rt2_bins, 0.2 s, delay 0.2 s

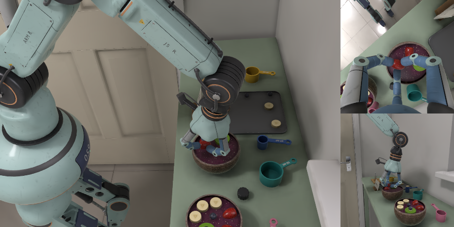R 425 -136 946, -19 17 -97, 95 28 -13, 19, tips 0 -17 132, 15 8 132, -16 9 132. Camera 389 -707 1641, -4 71 -70, 99 -5 -11

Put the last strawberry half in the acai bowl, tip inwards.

0 127 128 120 127 129 126 247 128 128 128 128 128 128 128 128 128
